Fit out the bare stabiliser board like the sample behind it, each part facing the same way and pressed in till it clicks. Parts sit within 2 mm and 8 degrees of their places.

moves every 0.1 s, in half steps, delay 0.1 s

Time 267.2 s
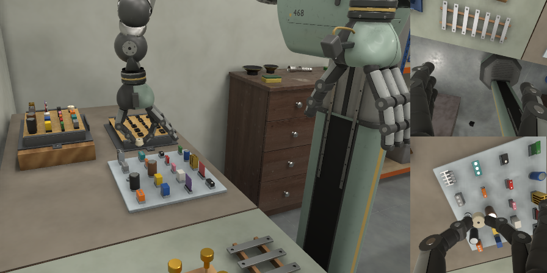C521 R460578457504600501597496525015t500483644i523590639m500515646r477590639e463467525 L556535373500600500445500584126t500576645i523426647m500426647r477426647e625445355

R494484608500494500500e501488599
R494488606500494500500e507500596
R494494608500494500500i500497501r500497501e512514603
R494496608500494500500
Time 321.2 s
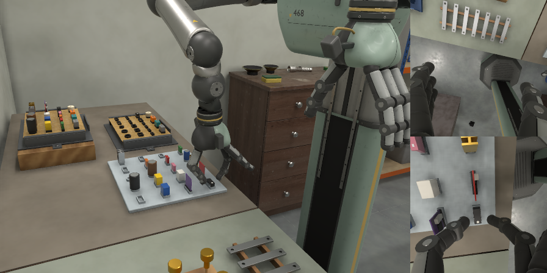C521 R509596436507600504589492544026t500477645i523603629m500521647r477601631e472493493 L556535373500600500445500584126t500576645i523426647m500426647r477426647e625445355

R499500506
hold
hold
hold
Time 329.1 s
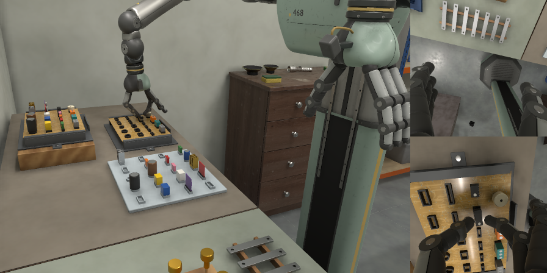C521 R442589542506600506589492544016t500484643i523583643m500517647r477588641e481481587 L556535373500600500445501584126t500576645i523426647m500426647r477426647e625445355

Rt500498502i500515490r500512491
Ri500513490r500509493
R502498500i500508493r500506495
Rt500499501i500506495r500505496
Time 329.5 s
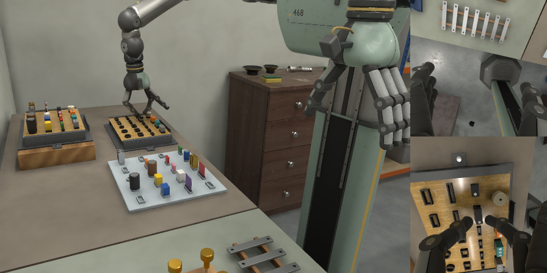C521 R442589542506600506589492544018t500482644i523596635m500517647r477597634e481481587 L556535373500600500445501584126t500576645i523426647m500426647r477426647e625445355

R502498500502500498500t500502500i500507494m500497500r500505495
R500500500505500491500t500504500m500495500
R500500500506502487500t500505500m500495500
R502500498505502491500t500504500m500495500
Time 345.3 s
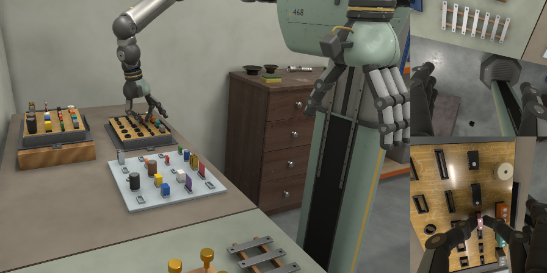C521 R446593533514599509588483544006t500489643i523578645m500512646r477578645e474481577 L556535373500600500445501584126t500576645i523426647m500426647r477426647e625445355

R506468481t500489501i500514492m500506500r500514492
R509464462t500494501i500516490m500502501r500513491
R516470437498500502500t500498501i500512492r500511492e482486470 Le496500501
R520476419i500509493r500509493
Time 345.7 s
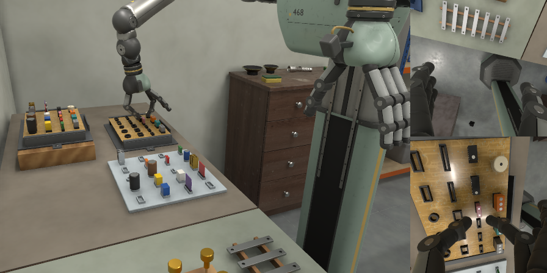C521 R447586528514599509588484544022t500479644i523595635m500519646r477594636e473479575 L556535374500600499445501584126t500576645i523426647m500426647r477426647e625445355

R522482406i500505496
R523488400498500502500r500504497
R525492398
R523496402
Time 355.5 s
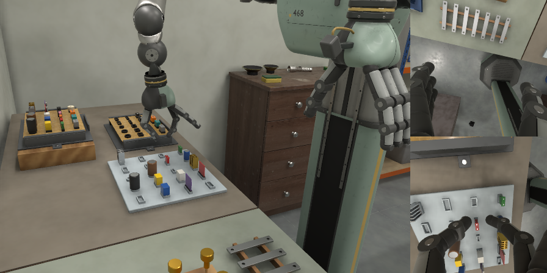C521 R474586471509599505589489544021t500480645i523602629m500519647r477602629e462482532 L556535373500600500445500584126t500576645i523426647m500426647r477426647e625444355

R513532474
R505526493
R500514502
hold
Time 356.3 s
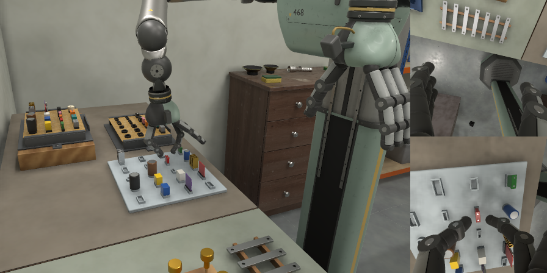C521 R476594466509599505589490544020t500480645i523602629m500518647r477602629e462486527 L556535373500600500445500584126t500576645i523426647m500426647r477426647e625445355

R500522502t500504500m500495500
R500518502t500504501m500494500
R500510502t500504501m500494500
Rt500505500m500494500
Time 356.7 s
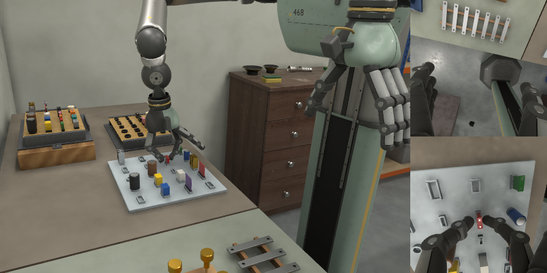C521 R476598466509599505589490544009t500485645i523602629m500511647r477602629e462488527 L556535373500600500445500584126t500576645i523426647m500426647r477426647e625445355

Rt500506500m500494500
Rt500506500m500494500
Rt500504498m500493497
Rt500511494i500497503m500480489r500496503
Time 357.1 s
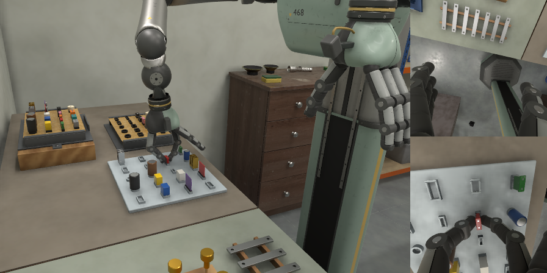C521 R476598466509599505589490544003t500489646i523602629m500509648r477602629e462488527 L556535373500600500445500584126t500576645i523426647m500426647r477426647e625445355

Rt500519489i500494505m500468479r500494505
R500490502t500527483i500494505m500459469r500494505
R501476504i500494505m500460469r500494505
R496462515t500527484i500494505m500459469r500494505
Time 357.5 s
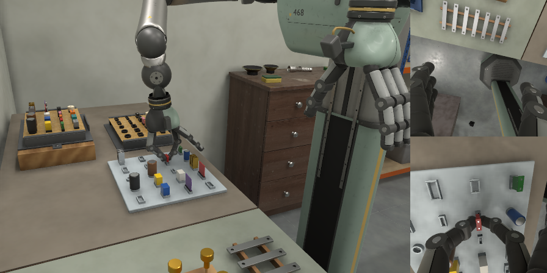C521 R476596466509599505589490544000t500491644i523597634m500507646r477596634e462487527 L556535373500600500445500584126t500576645i523426647m500426647r477426647e625445355

R490454532i500493505m500459468r500493505
R482454559i500493505r500493504
R470460581i500493504r500493504
R462470598i500493504r500493504e508472590
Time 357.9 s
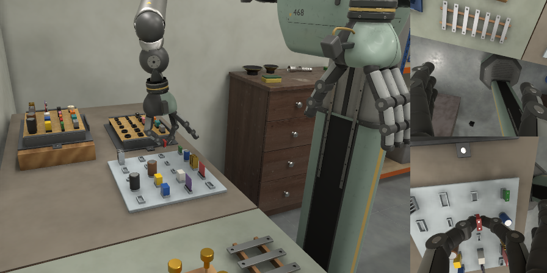C521 R471586477509600505589490544000t500491644i523589640m500507646r477588640e462481541 L556535373500600500445500584126t500576645i523426647m500426647r477426647e625445355

R463480600i500494503r500493504
R461488602i500494503r500493504
R459494604t500526485i500494503
R463500600
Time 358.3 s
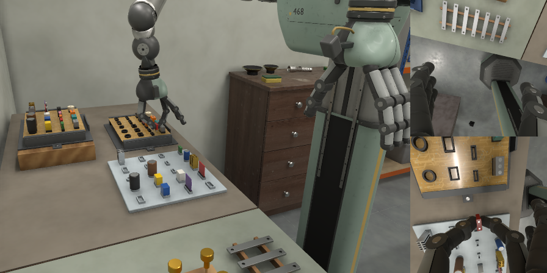C521 R462583499509599505589490544000t500491644i523582643m500507646r477580644e466478561 L556535373500600500445500584126t500576645i523426647m500426647r477426647e625444355

R464506595502500500500i500496502
R470514577
R477522557
R488526532
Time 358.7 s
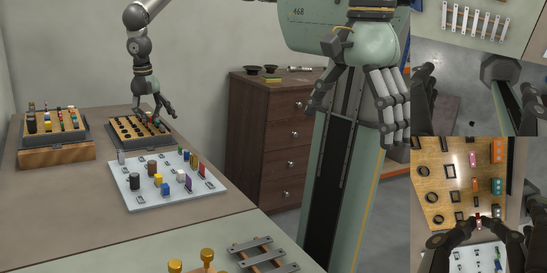C521 R455587516509599506589489544000t500491644i523578645m500507646r477579645e471480573 L556535373500600500445501584126t500576645i523426647m500426647r477426647e625444355

R498524512
hold
R502502500
hold
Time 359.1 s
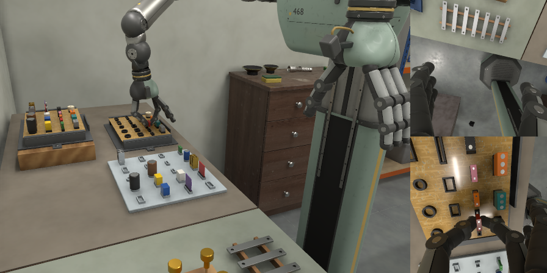C521 R454590517509599506589489544000t500491644i523578645m500507646r477579645e472481573 L556535373500600500445500584126t500576645i523426647m500426647r477426647e625444355

hold
R502502500
R504506499
R502510500
R502512500
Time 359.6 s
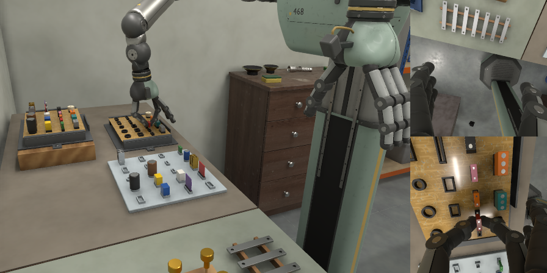C521 R454591517509599506589489544000t500491644i523578645m500507646r477579645e471482572 L556535373500600500445501584126t500576645i523426647m500426647r477426647e625444355

hold
hold
hold
R500510500
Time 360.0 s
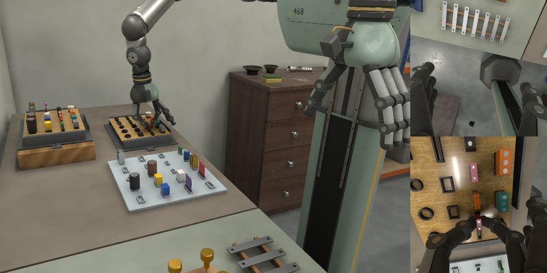C521 R454593517509599506589489544000t500491644i523578645m500507646r477579645e471482572 L556535373500600500445500584126t500576645i523426647m500426647r477426647e625444355

R500522502
R500528502
R500530502
R502514502e497498494
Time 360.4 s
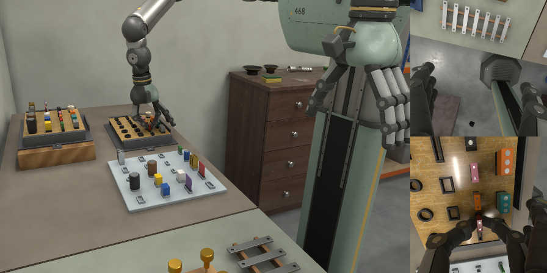C521 R454594517509599506589490544000t500492643i523578645m500508646r477579645e471483571 L557535373500600500445500584126t500576645i523426647m500426647r477426647e624444355

R502496502m500458470
R502496502
R502496502
hold
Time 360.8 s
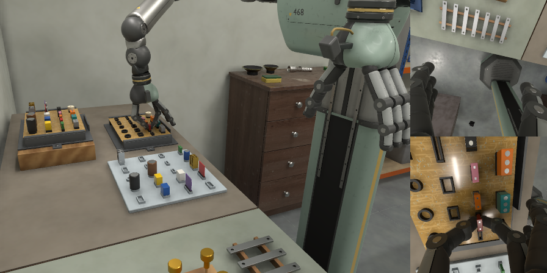C521 R454593517510599506589489544000t500492643i523578645m500508646r477579645e471482571 L556535373500600500445501584126t500576645i523426647m500426647r477426647e625444355

hold
R502498500t500520489m500467479
R502500500t500507497m500488495
Rt500499500m500500501
Rm500501500
R502500502
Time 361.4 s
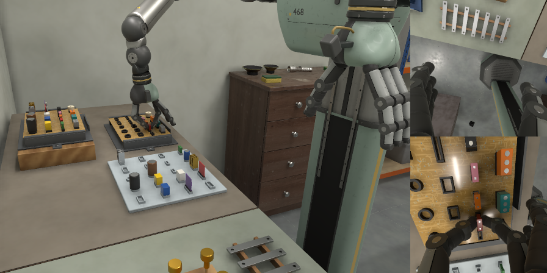C521 R454593517509599506589489544003t500490644i523578645m500510647r477579645e471481571 L556535373500600500445500584126t500576645i523426647m500426647r477426647e625444355

R502498502t500499500m500500499
R502488502t500497500m500502499
R504476499t500492500i500508496m500507499r500508496
R515464488t500489500i500514492m500509499r500514492
R527460472t500491501i500516491m500507500r500514492
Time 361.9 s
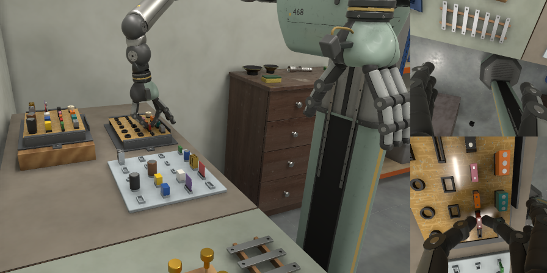C521 R455590517509599506589489544011t500485644i523581644m500514646r477583643e471480573 L556535373500600500445501584126t500576645i523426647m500426647r477426647e625444355

R544466452t500496501i500513491m500503501r500511492
R560478432i500512491r500508493
R568492422i500505496r500508494e472498441
R572500420i500508493r500507494e471500429
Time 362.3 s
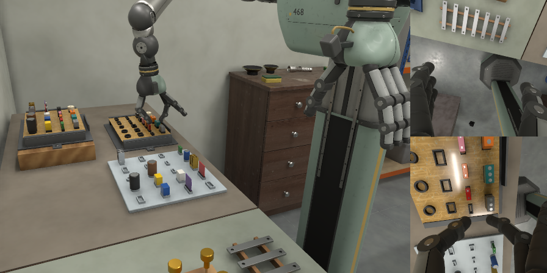C521 R465584505509599506589490544022t500479645i523597634m500519647r477596634e468479565 L556535373500600500445501584126t500576645i523426647m500426647r477426647e625445355

R570508422i500504496r500505496e474508423
R567516425i500503497e477512418
R553524441498500500500i500503497
R540528454
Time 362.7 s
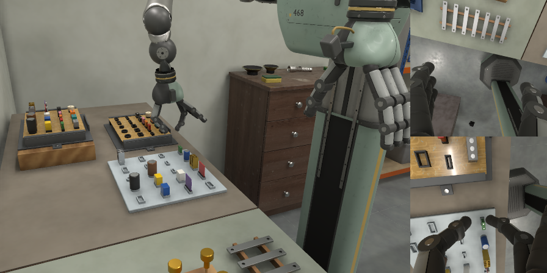C521 R479586489509599505589490544022t500480645i523599632m500519647r477602629e463481549 L556535373500600500445500584126t500576645i523426647m500426647r477426647e625444355

R523530479
R509524495
R502514502
Ri500504496
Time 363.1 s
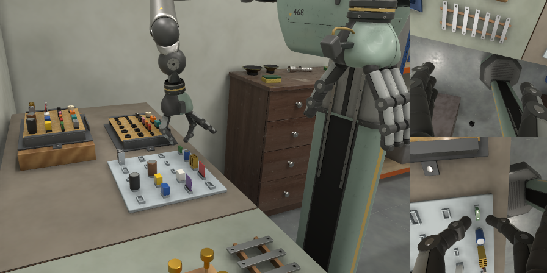C521 R484592484509600505589490544022t500480645i523600632m500519647r477602629e463485544 L556535373500600500445500584126t500576645i523426647m500426647r477426647e625444355

hold
R500498502
R500500502t500502500i500503498m500498500
R500510502t500505500m500495500
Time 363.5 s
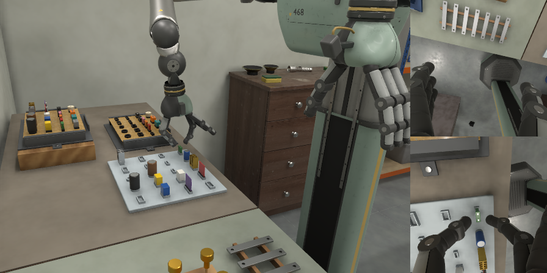C521 R484593484509600505589490544021t500480645i523600631m500518647r477602629e463485544 L556535373500600500445500584126t500576645i523426647m500426647r477426647e625444355

R500520502m500495500
R500520502t500505500m500495500
R500518502t500505500m500494500
R502510502t500505500m500494500
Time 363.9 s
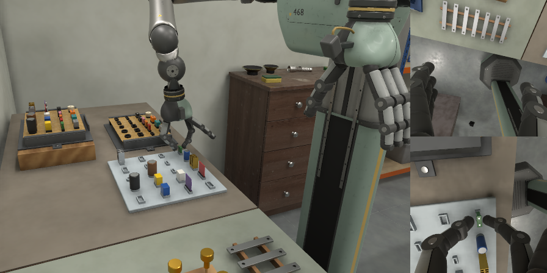C521 R484597484509599505589490544010t500485645i523602629m500513647r477602629e463487544 L556535373500600500445500584126t500576645i523426647m500426647r477426647e625444355

R502504502t500505500m500494500
Rt500505500m500494500
Rt500501500m500497499
Rt500508496i500497502m500485492r500497502
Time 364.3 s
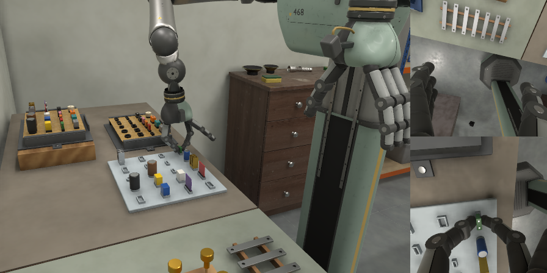C521 R484598484509600505589490544003t500489645i523602629m500509648r477602629e463488544 L556535373500600500445500584126t500576645i523426647m500426647r477426647e625444355

Rt500516491i500494505m500474484r500494505
R500498502t500524486i500494505m500464475r500494505
R500490500t500526484i500494505m500461471r500494505
R500478502t500527484i500494505m500460470r500494505
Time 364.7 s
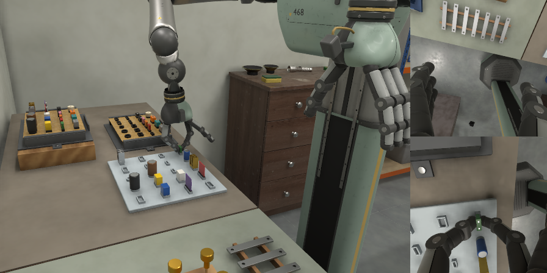C521 R484597484509599505589490544000t500490644i523596634m500507646r477596634e463488544 L556535373500600500445500584126t500576645i523426647m500426647r477426647e625444355

R495466507t500526484i500493505r500493505
R486458516i500493504r500493504
R472458534i500493504r500493504
R454462550i500493504r500493504
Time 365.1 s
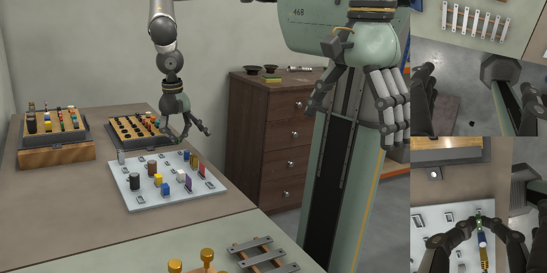C521 R480589488508600505589490544000t500491644i523588640m500507646r477588640e464483550 L556535373500600500445500584126t500576645i523426647m500426647r477426647e625444355

R443472560i500493504r500493504e514474559
R438482565i500493504r500493504
R438490565i500494503r500494503
R441500560
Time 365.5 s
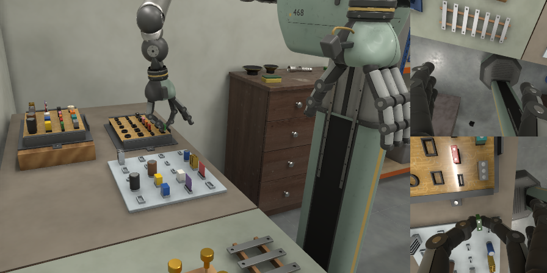C521 R466585501509600505589490544000t500491644i523581644m500507646r477581644e467479563 L556535373500600500445500584126t500576645i523426647m500426647r477426647e625445355

R454510548
R466518537500500500500
R483522520
R495520507
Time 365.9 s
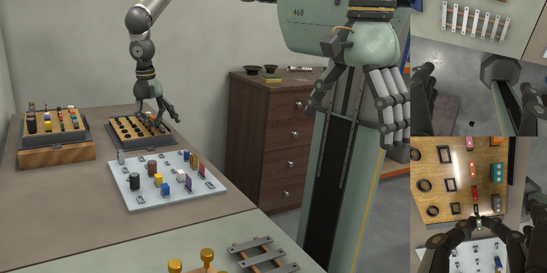C521 R458588509509599505589489544000t500491644i523579645m500507646r477579645e469480568 L556535373500600500445500584126t500576645i523426647m500426647r477426647e625445355

R500510500
R502502500
hold
hold
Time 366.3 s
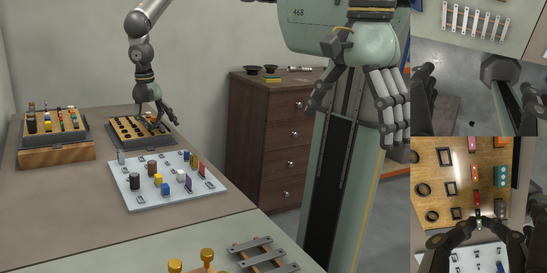C521 R458590509509599505589490544000t500491644i523579645m500507646r477579645e469481568 L556535373500600500445500584126t500576645i523426647m500426647r477426647e625445355

hold
hold
R502502500
R504506501
R504510501
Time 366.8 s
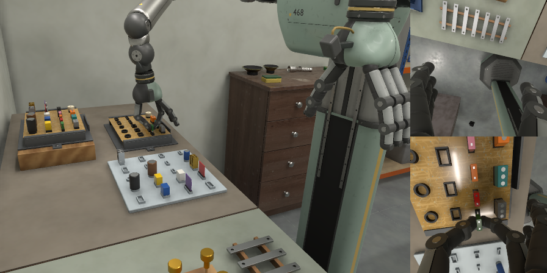C521 R458591509509599505589490544000t500491644i523579645m500507646r477579645e469481567 L556535373500600500445500584126t500576645i523426647m500426647r477426647e625445355

R502512502
hold
hold
hold
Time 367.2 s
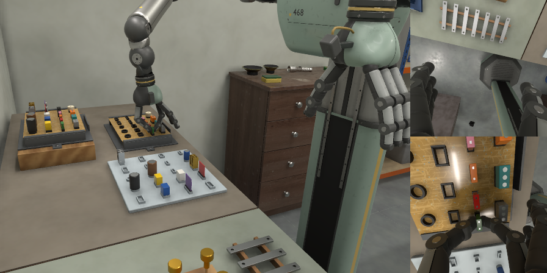C521 R458592509509599505589490544000t500491643i523579645m500507646r477579645e469482567 L556535373500600500445500584126t500576645i523426647m500426647r477426647e625445355

R502510500
R502520500
R502526502
R502528502
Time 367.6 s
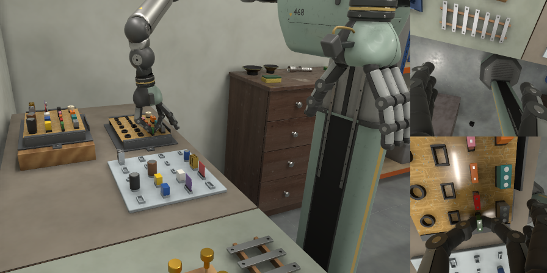C521 R458593509509600505589490544000t500492643i523579645m500508645r477579645e469483566 L557535373500600500445500584126t500576645i523426647m500426647r477426647e625444355

R502514502
R504496501e497492496
R504494501
hold
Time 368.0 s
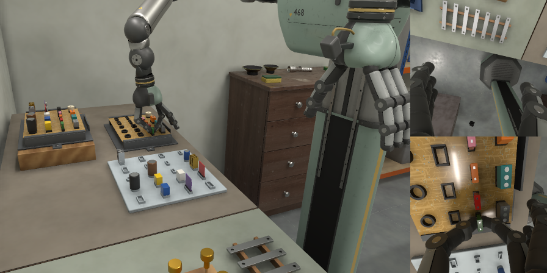C521 R458593509509599505589489544000t500492643i523579645m500508646r477579645e469482566 L556535373500600500445501584126t500576645i523426647m500426647r477426647e625445355

hold
hold
Rt500519490i500499500m500467480r500499500
Rt500507497m500488495
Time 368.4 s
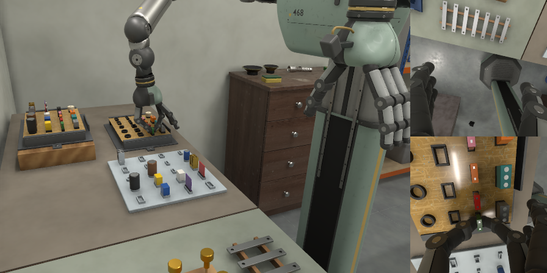C521 R458593509509599505589490544000t500491643i523578645m500509646r477578645e469482566 L556535373500600500445500584126t500576645i523426647m500426647r477426647e625445355

R504500499t500500499i500501500m500500501r500501500
Rt500500499i500501500m500501500r500501500
R502498502t500500499
R502496502t500500499m500501499
R502488500t500498500m500502499
R504478497t500493500i500508496m500508499r500508496
R510466487t500490501i500514492m500508500r500514492
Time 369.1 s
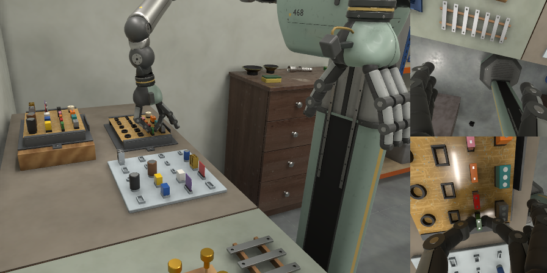C521 R458592509509599505589490544007t500487643i523579645m500512646r477579645e469481567 L556535373500600500445501584126t500576645i523426647m500426647r477426647e625445355

R516460470t500490501i500514492r500517489
R525464444t500495501i500513491r500515489
R534470423t500499501i500510492r500511492
R541478410i500508493r500507495
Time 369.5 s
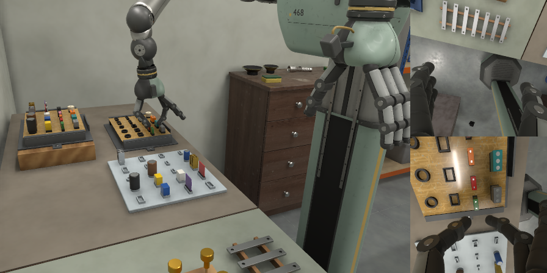C521 R462584500509599505589490544022t500479644i523595635m500518646r477597634e466479560 L556535374500600499445501584126t500576645i523426647m500426647r477426647e625445355

R544482407i500506495r500504497e476492410
R544488407502500500500 Le498500498
R544490403e483500401
R544494407e491502402
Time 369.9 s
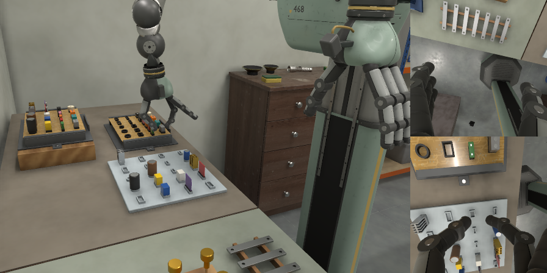C521 R472581480509599506589489544021t500480645i523602629m500519646r477602630e462479541 L556535373500600500445501584126t500576645i523426647m500426647r477426647e625445355

R542490404e497484398
R542498406e504482393
R540500408
R542504406
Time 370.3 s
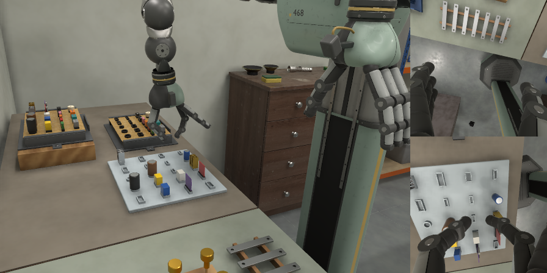C521 R481580459509599506589489544021t500480645i523603629m500519646r477602629e463476519 L556535373500600500445500584126t500576645i523426647m500426647r477426647e625445355

R542508406
R541510410
R537514416
R531520429
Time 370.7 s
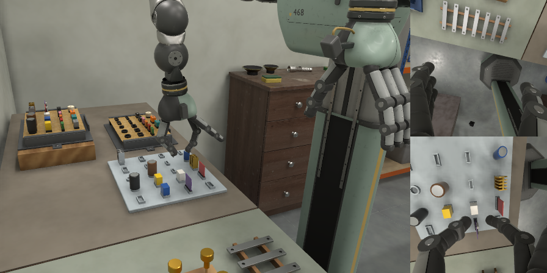C521 R491582439510599506589489544021t500480645i523603629m500519646r477602629e468480499 L556535373500600500445500584126t500576645i523426647m500426647r477426647e625445355

R524526449
R511526476e516512466
R505524493e510508485
R500512502e503506494
